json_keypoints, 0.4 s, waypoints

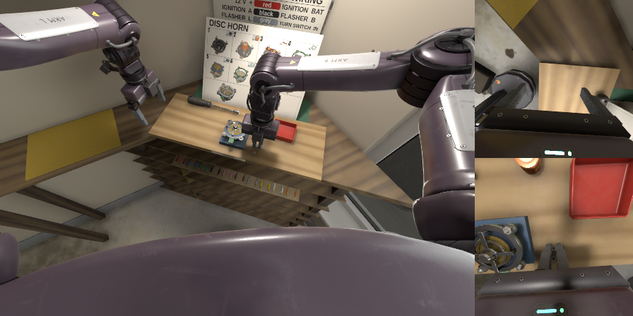R 495 -112 37, 0 0 -100, -38 -93 0, 9. L 625 248 113, 0 0 -100, 92 -39 0, 110. Base. Camera 125 -6 589, 50 -5 -86, -9 -100 0
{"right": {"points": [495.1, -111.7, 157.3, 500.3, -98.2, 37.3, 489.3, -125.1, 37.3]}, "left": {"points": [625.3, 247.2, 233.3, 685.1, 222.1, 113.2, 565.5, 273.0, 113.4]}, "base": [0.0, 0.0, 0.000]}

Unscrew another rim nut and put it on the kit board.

{"right": {"points": [494.3, -111.1, 150.7, 503.7, -90.8, 30.7, 486.3, -131.3, 30.6]}, "left": {"points": [624.9, 247.4, 233.7, 684.7, 222.2, 113.6, 565.1, 273.1, 113.7]}}
